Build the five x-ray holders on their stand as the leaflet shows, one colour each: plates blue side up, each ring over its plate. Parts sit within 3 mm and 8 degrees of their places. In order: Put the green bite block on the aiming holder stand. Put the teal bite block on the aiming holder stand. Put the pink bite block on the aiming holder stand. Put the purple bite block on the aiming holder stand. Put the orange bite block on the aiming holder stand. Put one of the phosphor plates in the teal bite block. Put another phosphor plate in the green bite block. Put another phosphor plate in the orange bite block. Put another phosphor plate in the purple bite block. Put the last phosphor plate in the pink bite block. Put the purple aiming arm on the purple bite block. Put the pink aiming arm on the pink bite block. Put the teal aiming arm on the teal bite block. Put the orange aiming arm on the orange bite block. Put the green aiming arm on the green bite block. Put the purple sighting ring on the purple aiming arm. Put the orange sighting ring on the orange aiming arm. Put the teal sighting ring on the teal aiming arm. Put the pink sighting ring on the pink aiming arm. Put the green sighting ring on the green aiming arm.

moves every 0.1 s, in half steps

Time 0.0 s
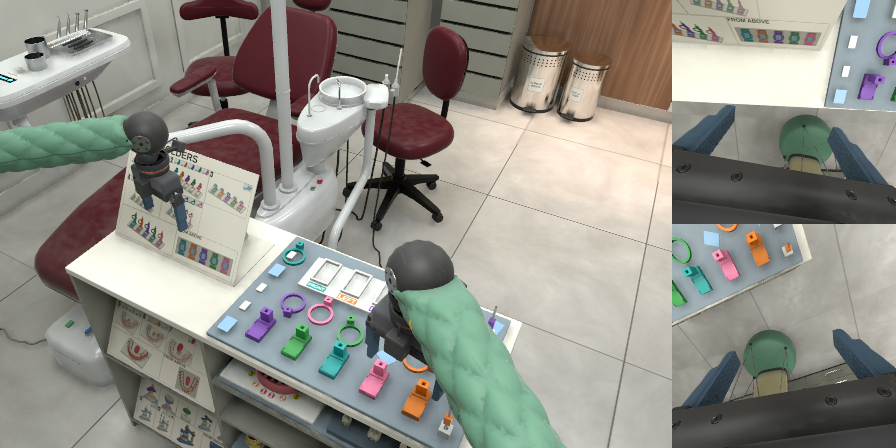C539 R528679383500600500578500437110e560642262 L406696497500600500578500437110e281658480

R499498498 L499496498
B502498501
B507491504
L501498497 B513482509
B519474514
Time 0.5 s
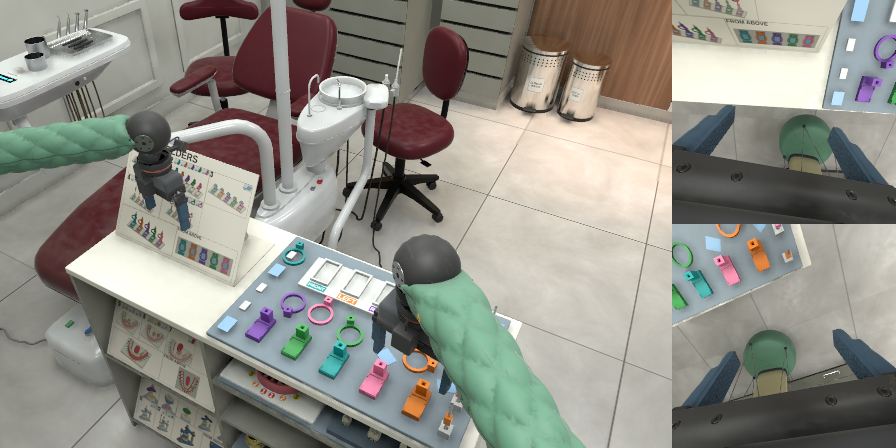C539 R532679386500600500579500439110e565642264 L408696497500600500579500438110e284658479

B525467517
B531461520
B534457522
B537453524
B538452525
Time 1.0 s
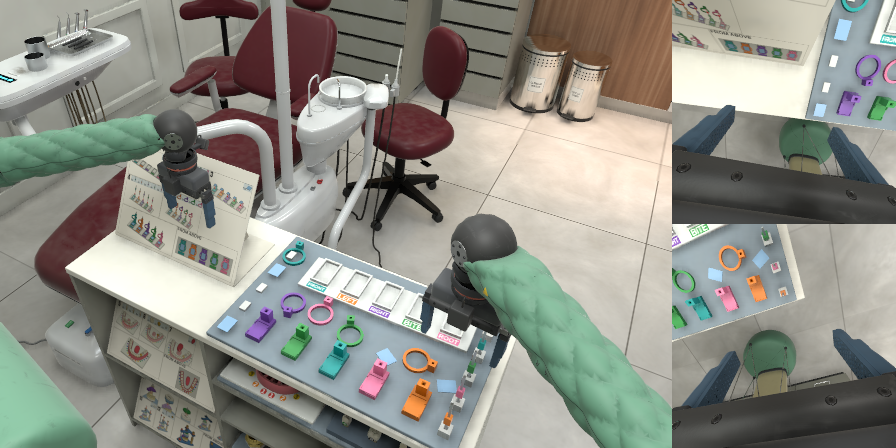C539 R554679398500600500583500445110e595642279 L421696499500600500583500445110e298658472

B536454524
B534456523
B530461520
B526466517
B520474513
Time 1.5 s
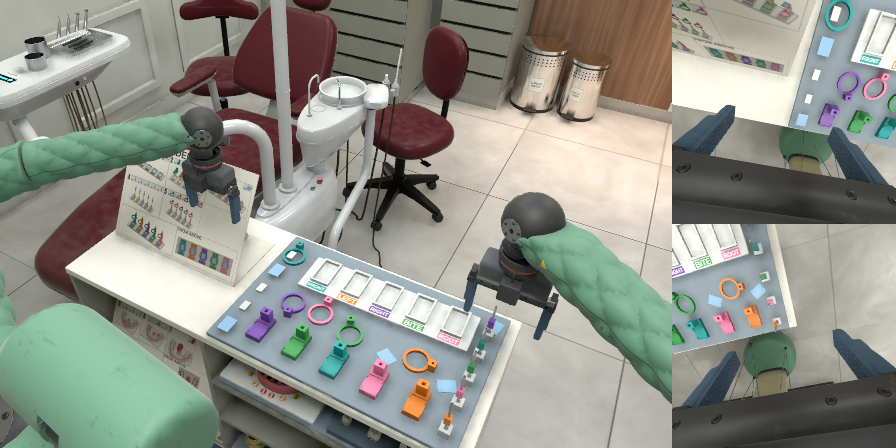C539 R573679411500600500587500451110e623642296 L433696502500600500587500451110e312658465

B513483509
B507491504
hold
hold
hold
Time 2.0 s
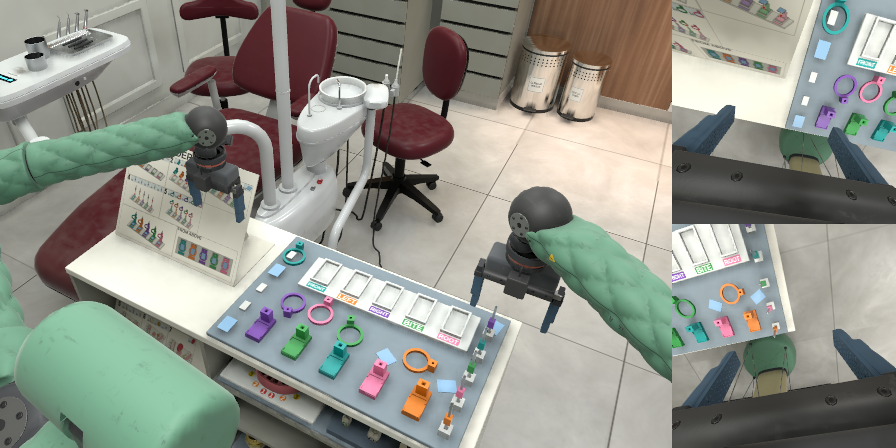C539 R575679413500600500588500452110e629642300 L434696502500600500588500452110e315658464

hold
R480514510500500500460
R454526521500500500460
R429540533500500500460e491492572
R412548541500500500460e486488588
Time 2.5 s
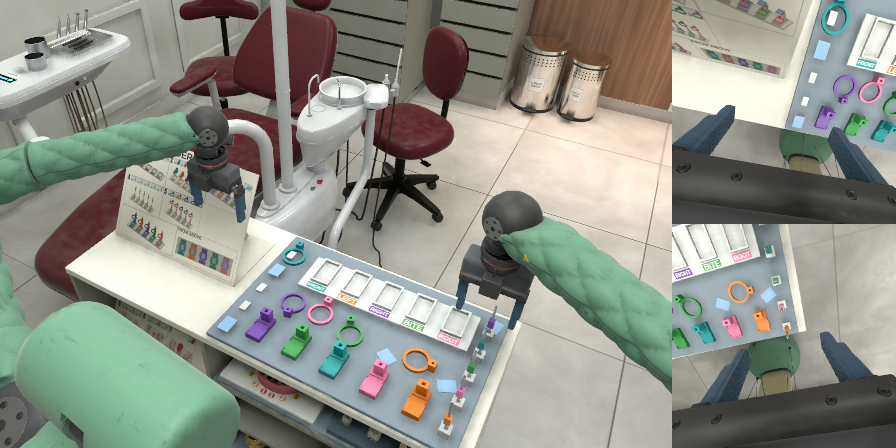C539 R565686419500600500588500452072e629641308 L435696503500600500588500452110e316658464

R401556546500500500462e480488603
R399560547e476492608
R398562547e471498614
R399562547503502501500e468504615
R399562547e462510617
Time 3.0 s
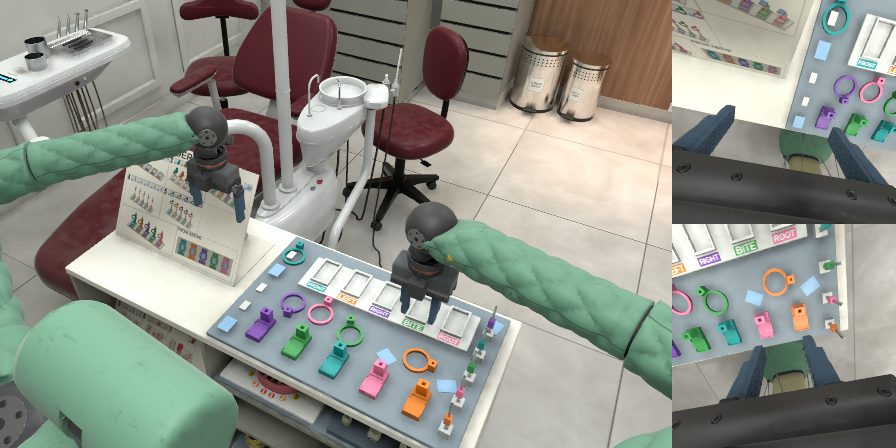C539 R538702432500600499587499451045e622638335 L435696503500600500588500452110e316658464

R399562547e456512619
R398564549e448516621
R398564549e442520621
R398566547e439526618 L501496496
R399564547e435528613
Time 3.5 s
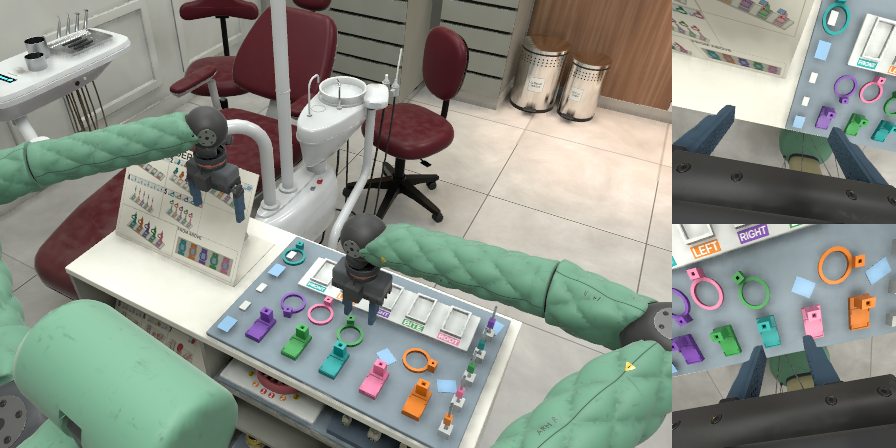C539 R512720446500600499587500451045e609641365 L435696503500600500588500452110e316658464

R401564546
R401564546
R407566544
R415564542e425542589
R433558534503502501500e440536568
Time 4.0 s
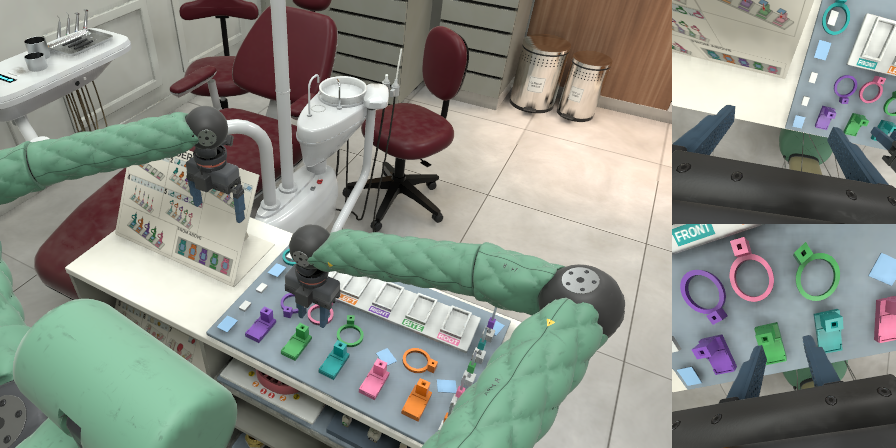C539 R487738459500600499587500451045e591649391 L435696503500600500588500452110e316658464

R454544521
R476526510
hold
R501498497500500500500
hold
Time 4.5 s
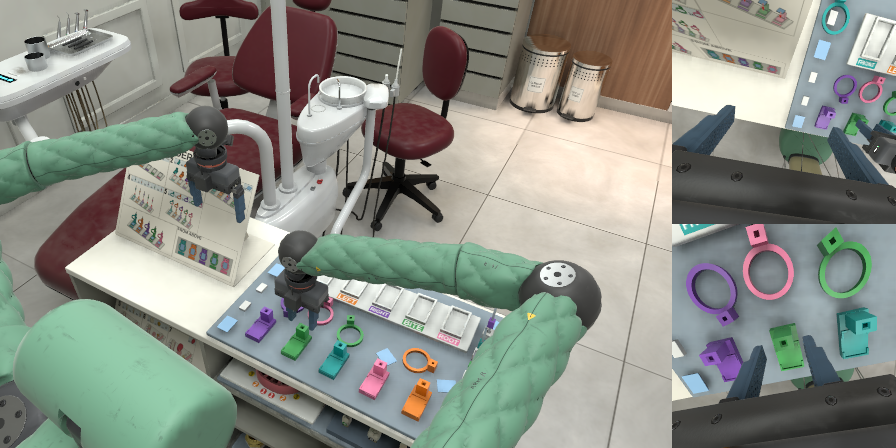C539 R483743461500600500587500450045e586652397 L435696502500600500588500452110e316658464

R499500498
R499514498
R501528496
R501530496500498500500
R501522496
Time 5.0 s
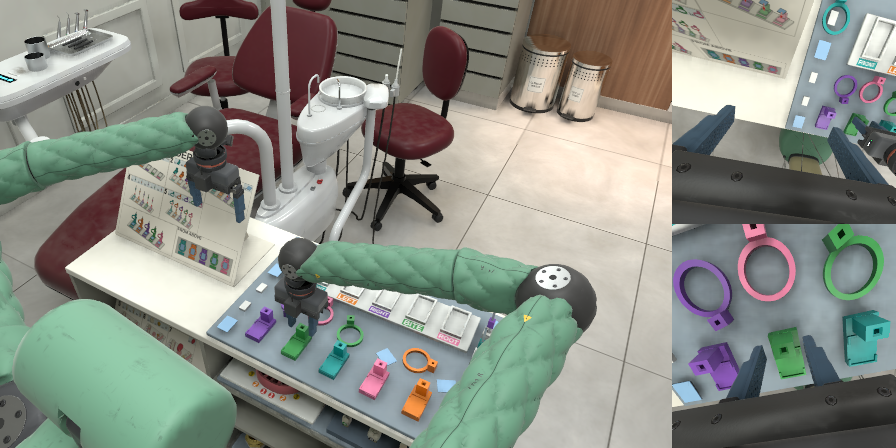C539 R483748461500600500587500451045e586656398 L435696503500600500588500452110e316658464

R499512498
R499506498500500500474
R501502497
hold
hold
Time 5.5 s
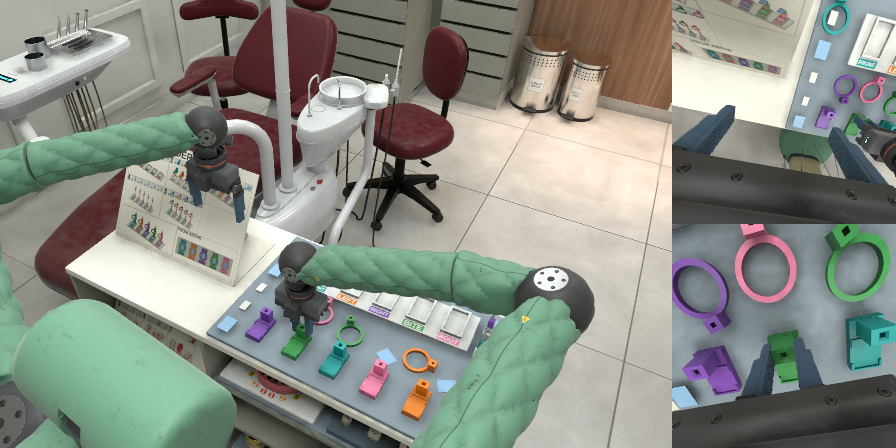C539 R483750461500600499587500451024e586657398 L435696503500600500588500452110e316658464

hold
hold
R501492497502500499493 L504498494500500500460
R506472498 L520508483500500500460
R516450503 L538518469500500500460
R545442515 L559530454500500500460
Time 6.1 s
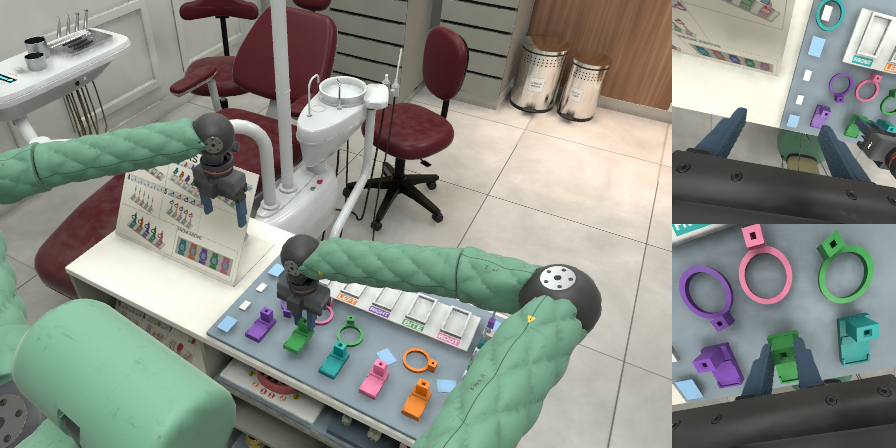C539 R485744462500600500587500451024e587654396 L440699499500600500588500452074e318658466

R576448526e532484469 L576538442500500500460e555498535
R599462534e540492462 L585544437e563496539
R608472537e540502462 L588546432502502499500e570500541
R613480539500498500500e539512464 L588550432e579508542
R614488541e534516468 L587550430e583506543
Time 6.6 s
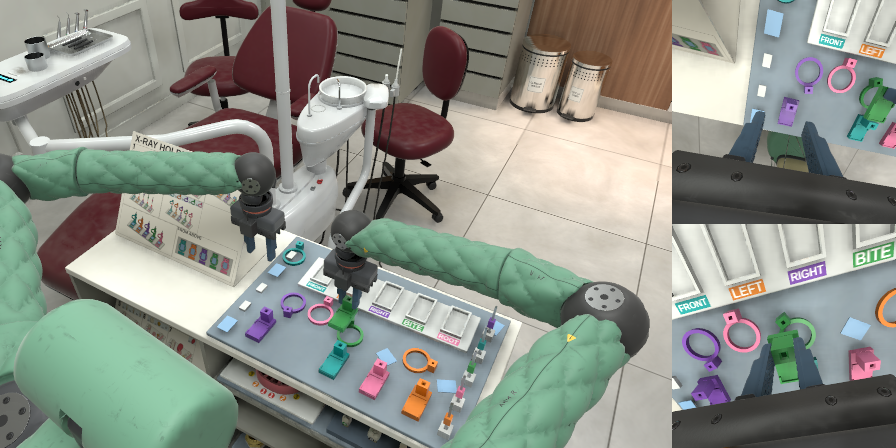C539 R512736471500600500588500452024e598651385 L462712482500600500588501452044e334657475

R611494540 L586548433e589506541
R611498540 L586550433e597510540
R613502539501498497500 L588552432e601514539
R613506539 L586552433e606516536
R609512539500498500500 L588554432e612522534
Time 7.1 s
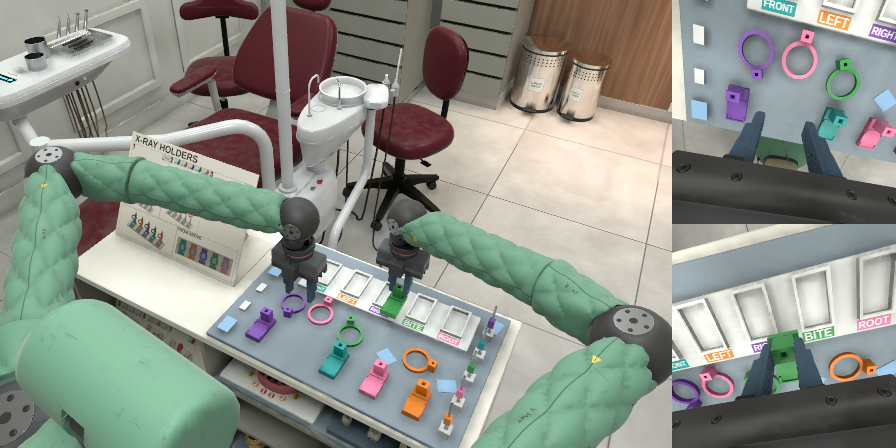C539 R542737482500600500588500453024e606655376 L484726464499600500587501452044e358658484

R601516535 L586552435e612526529
R580520527 L582554436e607528525
R554522518 L573554441499502498500e602530518
R526514509 L557548455
L538538469
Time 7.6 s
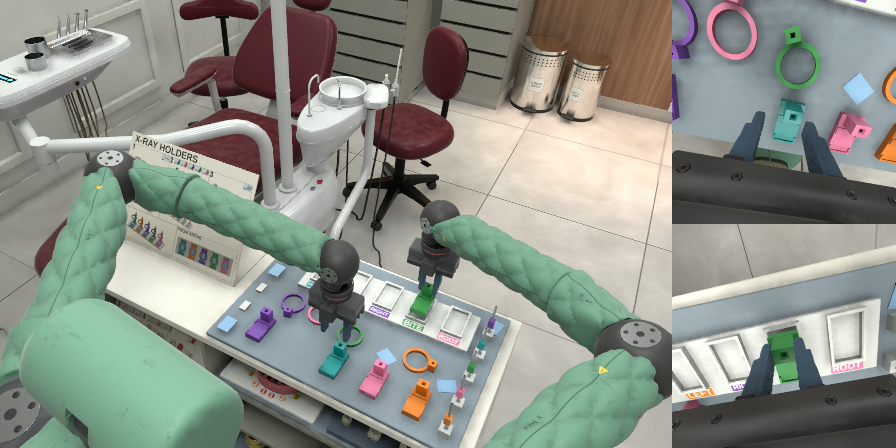C539 R558743487500600500589500453024e608659374 L503741450500600500587500451044e384663489

L519522481
hold
L499498498
R499498498
hold
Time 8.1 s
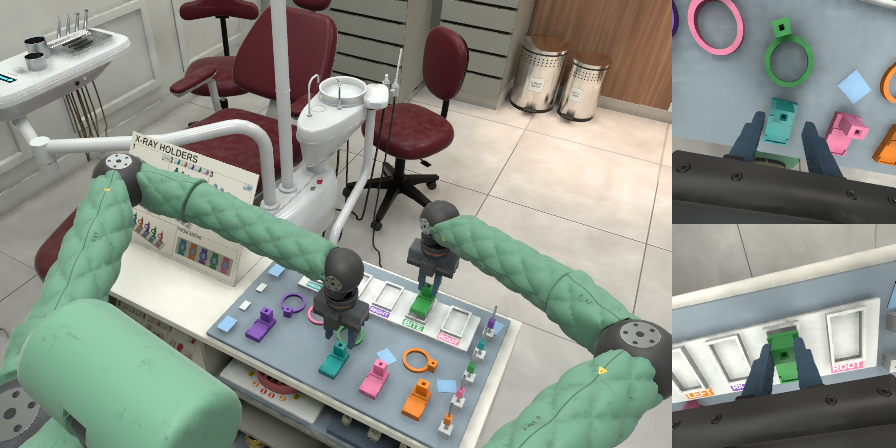C539 R558743487500600500588500453024e609659374 L504743448500600500587500451044e387665489

hold
R499496498 L499496498
R499494496
hold
L499496498
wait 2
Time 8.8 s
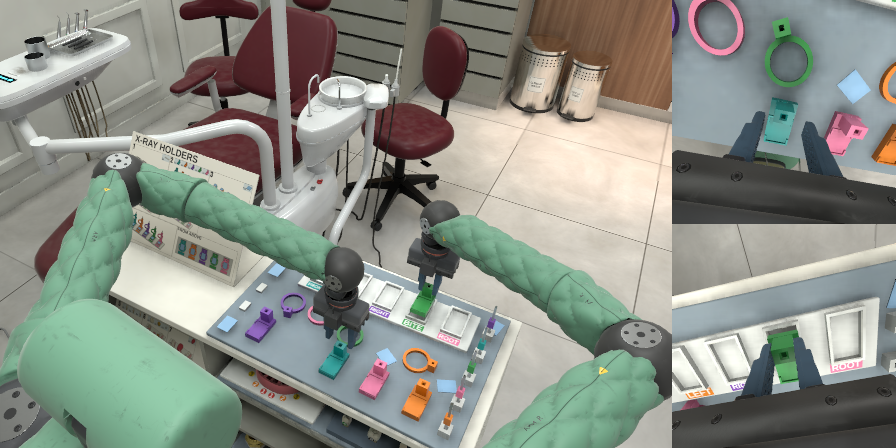C539 R558742487500600500588500453024e609659374 L505742448500600500587500451044e387665489

R498504501502498499500 L497514499
R496512501 L497530499501500502500
R496516501 L499532498
R500514500 L500522500
R499510498 L499514498
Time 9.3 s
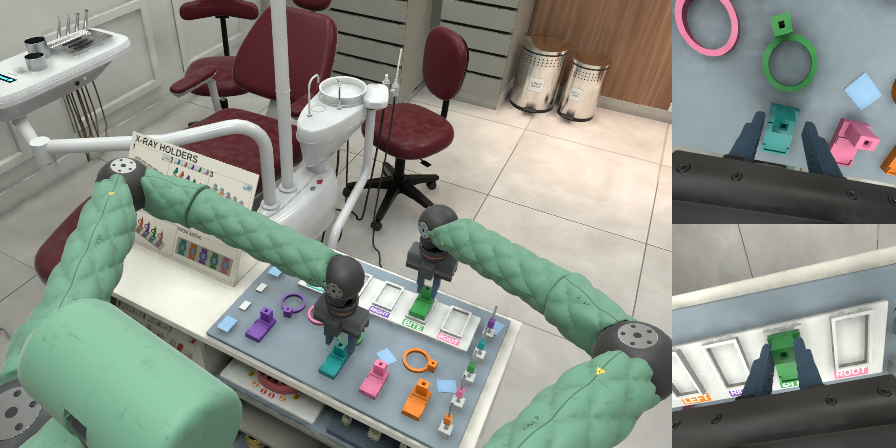C539 R557746488500600500589500454024e608661375 L504749449499600500587501451044e388669490

R499508498500500500512 L499508498500500500473
R499504498
hold
hold
R499492498 L497494499
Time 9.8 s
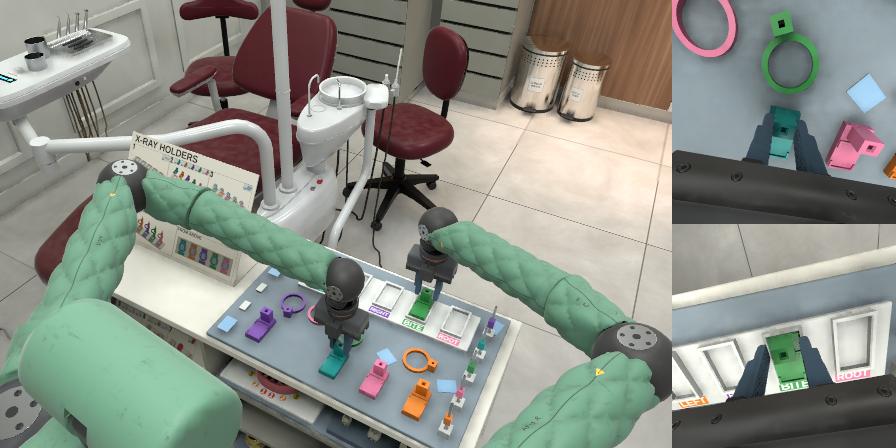C539 R557747487500600500589500454036e609662375 L505750449499600500587501451023e388670490

R499472498 L497478509502500499493
R496452493 L496460527e487480498
R475448460 L493458557500498500500
R454460422500502500508e516478472 L490464587
R440478397e522482464 L488474607
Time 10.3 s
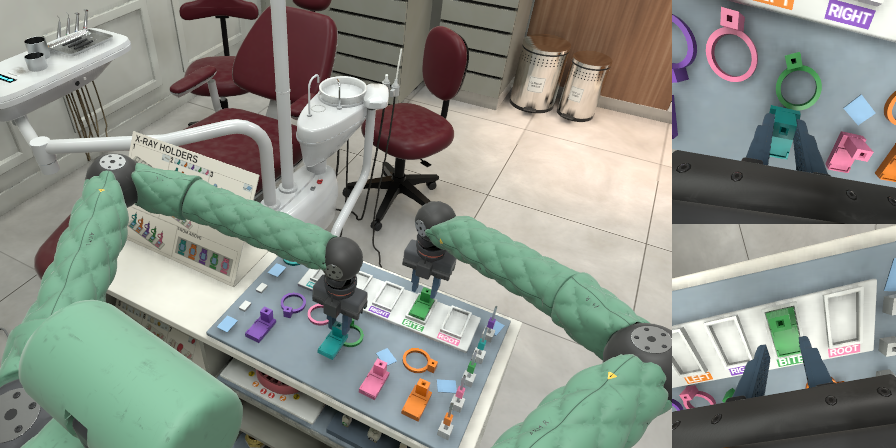C539 R553739480500600500589500454036e611657370 L503743460499600500587501451023e383665489

R432490385500502500500e522488464 L490478619
R431504383e519500469 L488484619502498499500
R431506381498502501500e519500469 L488486621
R433510383498504501500e514504477 L488490619502498499500
R439514394e510506484 L487492617
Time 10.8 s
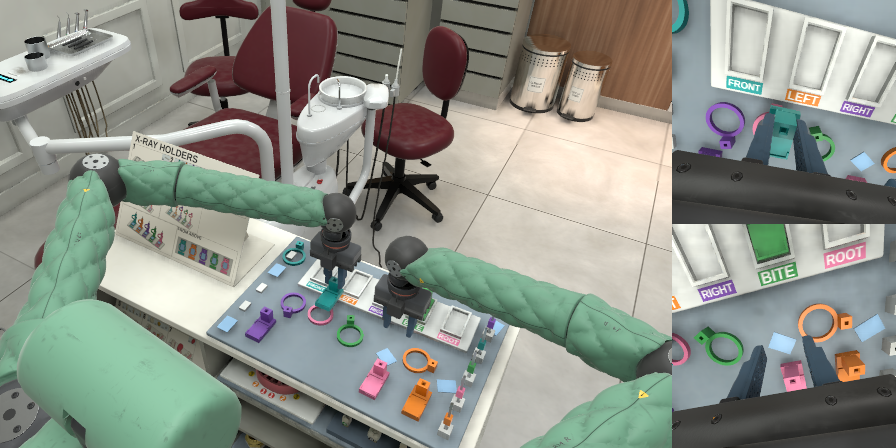C539 R535739451501600501588500452044e617653359 L501739492500600500588500452023e376665488

R446518410e508508491 L486496616500498500500
R460518433498502501500 L488504607
R480510464 L493514582
L496520560
R499498496 L498512528
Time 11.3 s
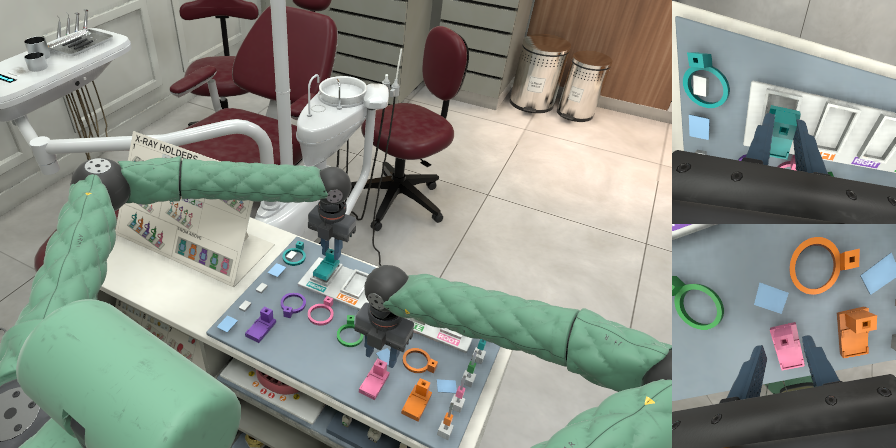C539 R526742437501600500587500451044e618653357 L499742517500600499588500453023e377669489

hold
L499496498
hold
R499500498
R501516497 L501504497
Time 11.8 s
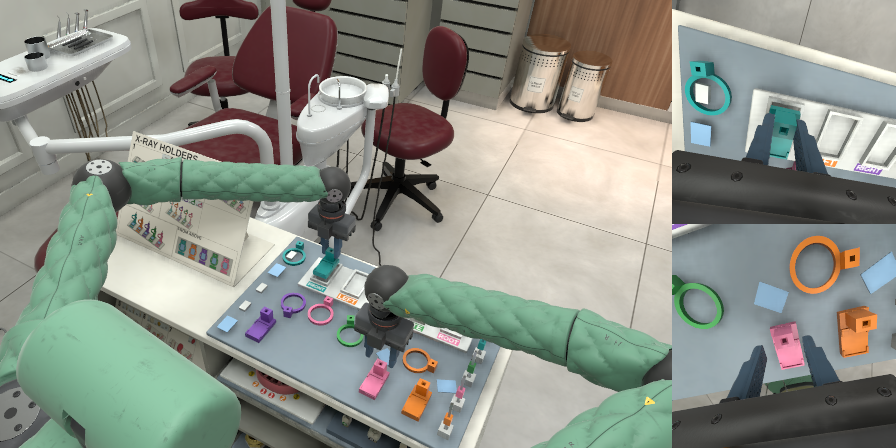C539 R526743436500600500587500451044e618654357 L499742518500600500588500453023e377669489

R501530497 L501510497
R501530497 L501514497
R499524498 L499512498e513508502
R499512498 L499510496
R499506498501500502474 L499508498502500499512
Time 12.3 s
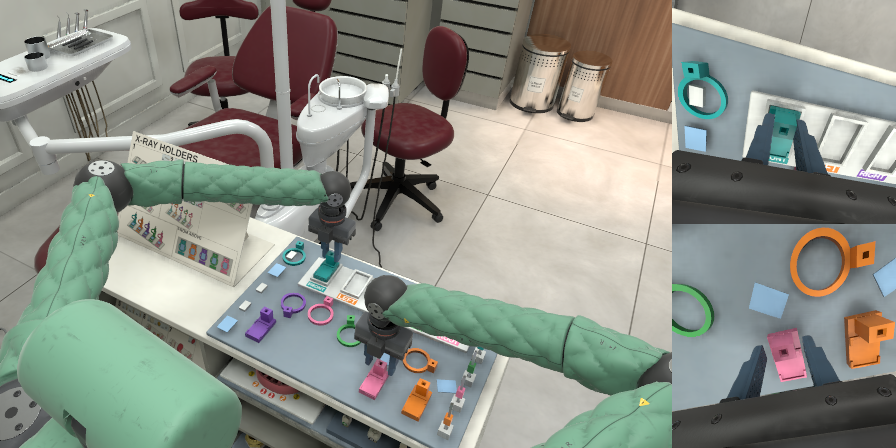C539 R526749436500600500587500451044e618657358 L499746518500600500588500453023e377670489

hold
hold
hold
R501494497 L499492498
R511478507502500499493 L499474498
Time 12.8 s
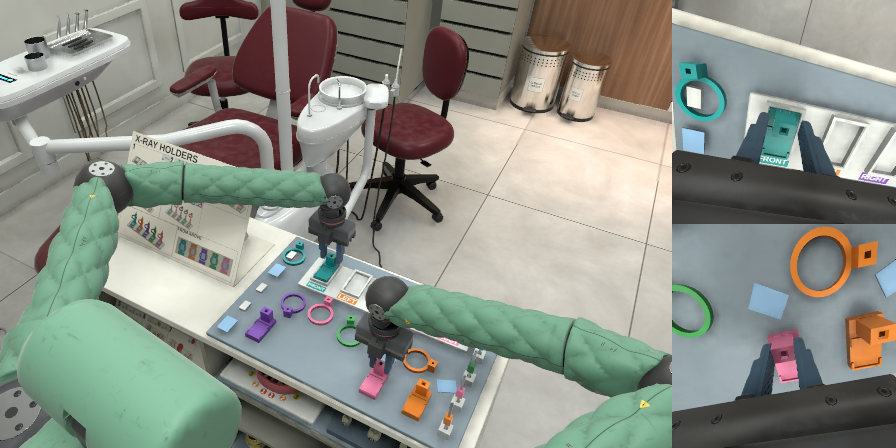C539 R526750436499600500587500451024e618658357 L499747518500600500588500453035e377670489

R525460519 L495454491
R553458542500498500500e501486491 L473448462
R579468563 L446460431500500500508
R594476577 L427478410e428494485
R603484585 L417492398500502500500e421500481
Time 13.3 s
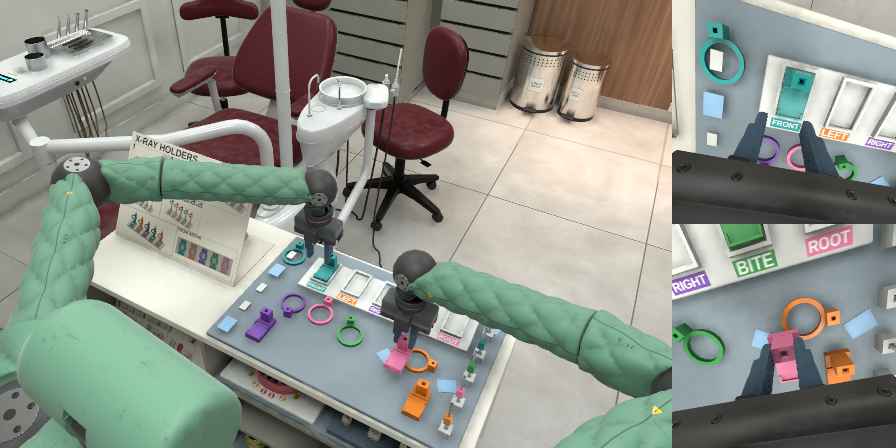C539 R542742449499600500588501452024e620655354 L489738506500600501588501453043e364666486

R603490585501498497500 L416500395e422506479
R605492586 L415506393498502501500e423508476
R600494584502498499500 L417510396e423510474
R594498577500498500500 L423514403498502501500e433514475
R576506562 L437518421e450516480
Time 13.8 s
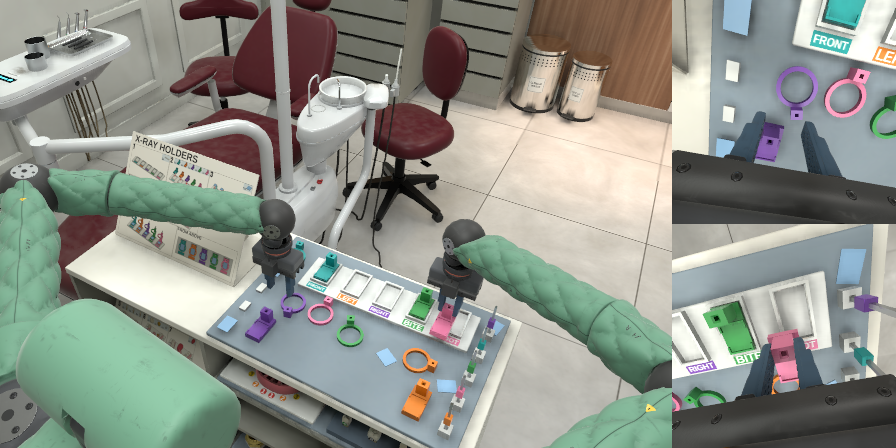C539 R569740471499600500588501453024e619658357 L467740481500600501588500452043e342667480

R556512545501498497500 L454518441e464516486
R531508524 L475510466
R510502505 L491502486
R501496497
hold
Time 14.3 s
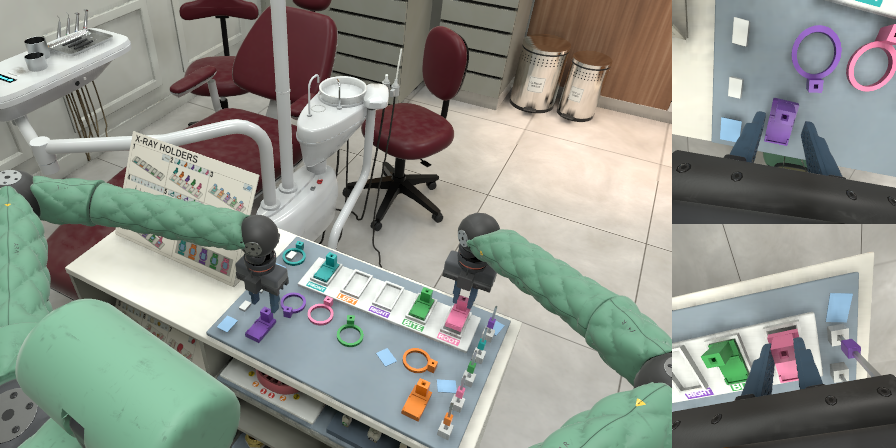C539 R577742477500600500589500454024e618660359 L461742473500600501587500452043e336668477

L501498497
hold
L501498497
L503498497
hold
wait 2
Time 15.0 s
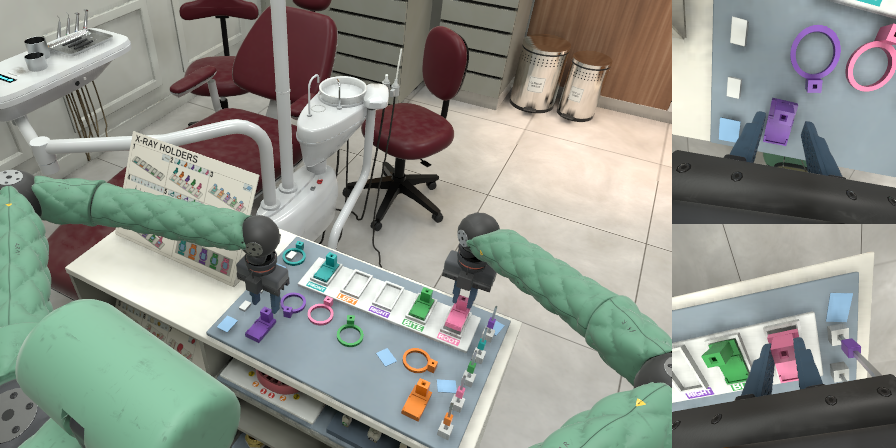C539 R577742477500600500589500454024e618660359 L461743473500600500587500452043e336669477

R499504498 L501514497
R500512500503500501500 L501532497
R500516500 L501534497
R501514497 L501522497
R499510498 L501512497
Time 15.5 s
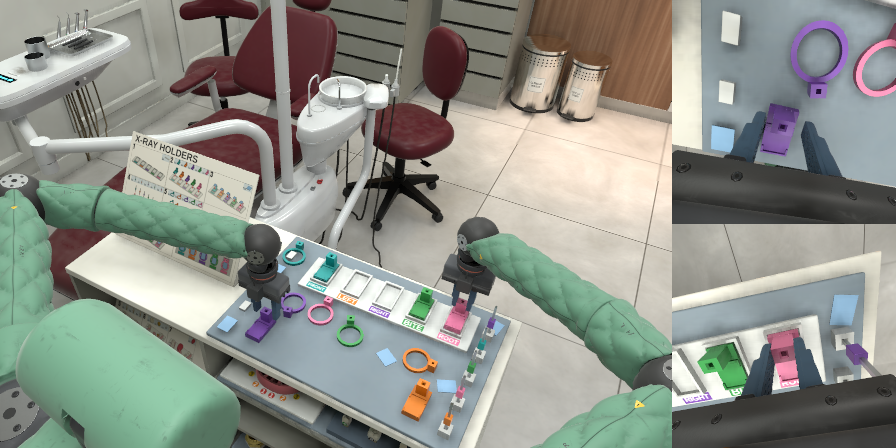C539 R577745477500600501589501454024e618661359 L461749473500600500587500452043e337672478

R501510497500500500512 L501506497500502500474
hold
L499498498500500500500
hold
hold
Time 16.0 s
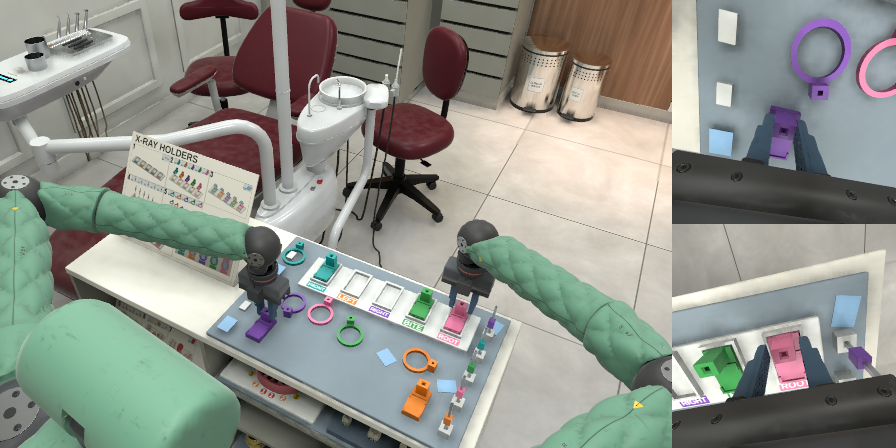C539 R577747477500600501589501454036e618662360 L461750473500600500587500451023e337672478

hold
R499494498 L501492497500500500493
R499474498 L506472500
R497454490 L518450503e524478509
R480452458 L548442512e551474522
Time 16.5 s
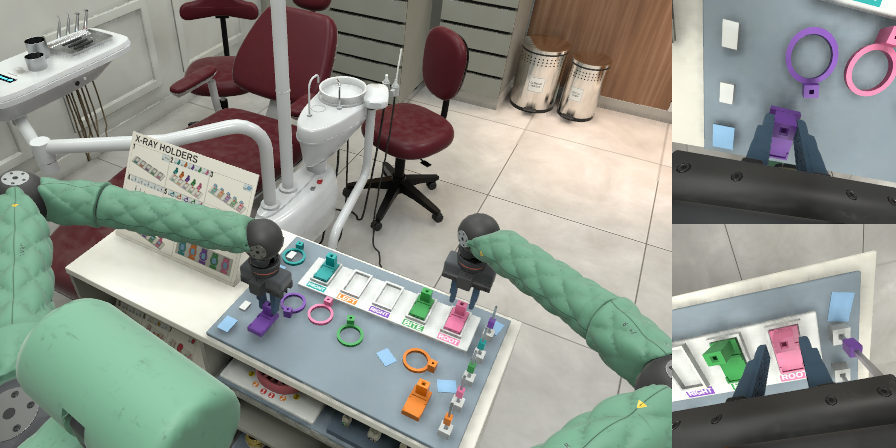C539 R576741476500600501589501454036e618660359 L464744474500600500587500451023e338670478

R462466420500502500508 L579446523e586478533
R449484392 L602460530500498500500e609482539
R441500382500502500500 L612472534e617486536
R438506377498502501500e522498449 L617482536e626496533
R436508378498502501500e518500452 L617488538502498499500e625500529
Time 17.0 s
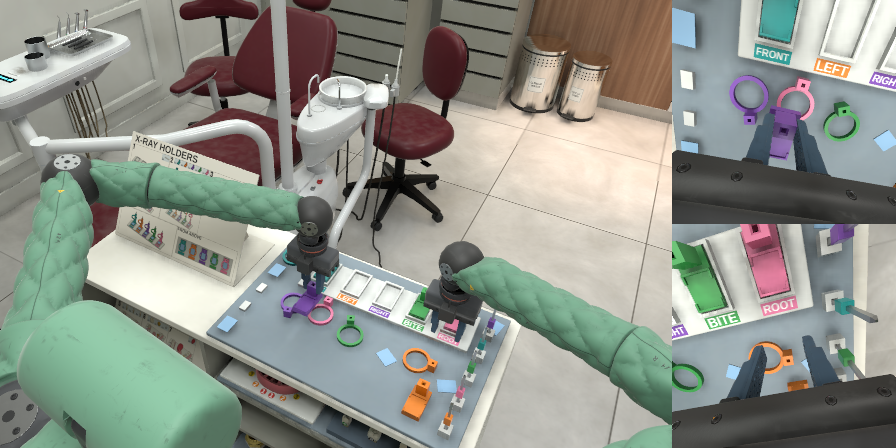C539 R561739448500600501588500452044e624656343 L492736483499600500588500452023e363664486

R439510381498502501500e518504457 L615494539e627506523
R442512390498502501500e514510464 L615500537e626510519
R451510406498502501500e510510474 L617504538e626512512
R463508430e507510483 L613506538e624516507
R477504461 L606512537502498499500e620518502
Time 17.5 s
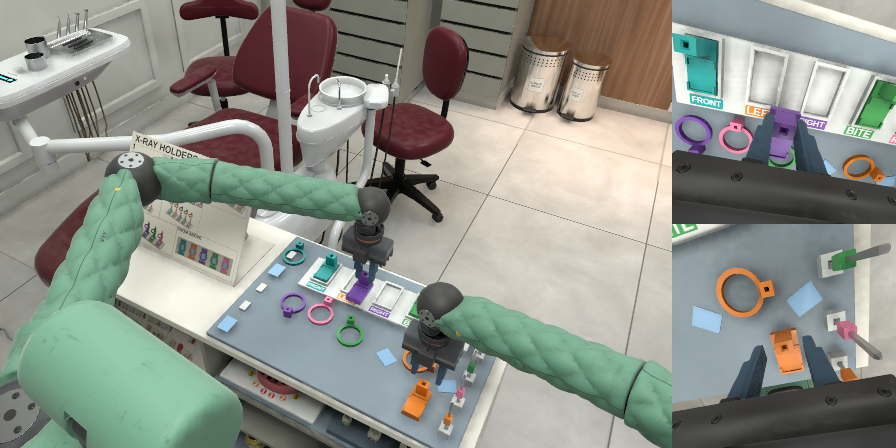C539 R549742425500600501587500451044e628656332 L523737492499600500588501453023e394665489

L601516535
L580524527
L554526518
L525516511
hold
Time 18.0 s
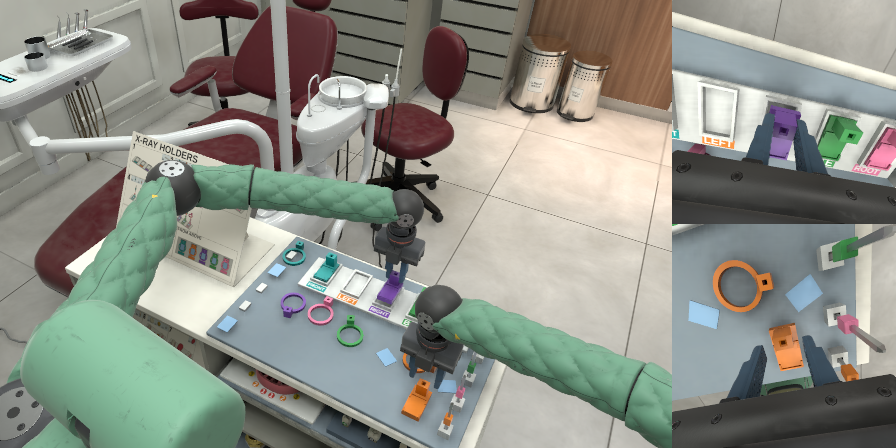C539 R548743424500600500587500451044e628656331 L539743497499600500589501454023e413669488

hold
hold
hold
hold
L496498499
